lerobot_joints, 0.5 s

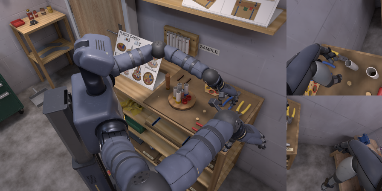R joints -11 127 18 115 100 -49 42, 505 -328 306, 0 0 -100, 100 0 0, 96, tips 15 -12 123, 21 106 124, 4 106 125, -13 107 122, -28 104 102. L joints 94 11 -98 74 63 -65 63, 659 -25 153, 1 0 -100, -99 15 0, 38, tips 15 -20 124, 24 -73 126, 6 -73 125, -10 -40 66, -21 -39 60. Torso joints 714. Base. Camera 113 -656 1004, 13 70 -70, 96 -27 -9
{"right_j1.pos": -11.4, "right_j2.pos": 126.5, "right_j3.pos": 18.4, "right_j4.pos": 114.6, "right_j5.pos": 100.2, "right_j6.pos": -49.0, "right_j7.pos": 42.1, "right_grip.pos": 100, "right_thumb_x.pos": 15.0, "right_thumb_y.pos": -12.0, "right_thumb_z.pos": 123.1, "right_index_x.pos": 21.1, "right_index_y.pos": 105.6, "right_index_z.pos": 124.2, "right_middle_x.pos": 4.0, "right_middle_y.pos": 106.3, "right_middle_z.pos": 125.3, "right_ring_x.pos": -12.5, "right_ring_y.pos": 106.7, "right_ring_z.pos": 121.6, "right_little_x.pos": -28.1, "right_little_y.pos": 104.4, "right_little_z.pos": 102.2, "left_j1.pos": 94.2, "left_j2.pos": 11.3, "left_j3.pos": -97.7, "left_j4.pos": 74.4, "left_j5.pos": 62.9, "left_j6.pos": -64.5, "left_j7.pos": 63.1, "left_grip.pos": 40, "left_thumb_x.pos": 14.7, "left_thumb_y.pos": -20.1, "left_thumb_z.pos": 124.3, "left_index_x.pos": 23.8, "left_index_y.pos": -73.0, "left_index_z.pos": 125.6, "left_middle_x.pos": 6.3, "left_middle_y.pos": -73.3, "left_middle_z.pos": 125.2, "left_ring_x.pos": -10.1, "left_ring_y.pos": -39.8, "left_ring_z.pos": 66.1, "left_little_x.pos": -21.3, "left_little_y.pos": -39.4, "left_little_z.pos": 59.7, "t1.pos": 713.9, "forward.pos": 0.0, "left.pos": 0.0, "turn_left.pos": 0.0}

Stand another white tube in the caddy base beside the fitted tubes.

{"right_j1.pos": -11.4, "right_j2.pos": 126.4, "right_j3.pos": 18.3, "right_j4.pos": 114.7, "right_j5.pos": 100.0, "right_j6.pos": -48.9, "right_j7.pos": 42.1, "right_grip.pos": 100, "right_thumb_x.pos": 14.9, "right_thumb_y.pos": -12.0, "right_thumb_z.pos": 123.1, "right_index_x.pos": 21.1, "right_index_y.pos": 105.6, "right_index_z.pos": 124.3, "right_middle_x.pos": 3.9, "right_middle_y.pos": 106.3, "right_middle_z.pos": 125.3, "right_ring_x.pos": -12.6, "right_ring_y.pos": 106.7, "right_ring_z.pos": 121.6, "right_little_x.pos": -28.2, "right_little_y.pos": 104.3, "right_little_z.pos": 102.2, "left_j1.pos": 90.7, "left_j2.pos": 3.0, "left_j3.pos": -99.5, "left_j4.pos": 64.7, "left_j5.pos": 59.0, "left_j6.pos": -66.3, "left_j7.pos": 71.3, "left_grip.pos": 40, "left_thumb_x.pos": 14.8, "left_thumb_y.pos": -20.1, "left_thumb_z.pos": 124.3, "left_index_x.pos": 23.8, "left_index_y.pos": -73.1, "left_index_z.pos": 125.6, "left_middle_x.pos": 6.3, "left_middle_y.pos": -73.5, "left_middle_z.pos": 125.1, "left_ring_x.pos": -10.3, "left_ring_y.pos": -39.8, "left_ring_z.pos": 65.7, "left_little_x.pos": -21.1, "left_little_y.pos": -39.5, "left_little_z.pos": 59.7, "t1.pos": 715.1, "forward.pos": 0.0, "left.pos": 0.0, "turn_left.pos": 0.0}
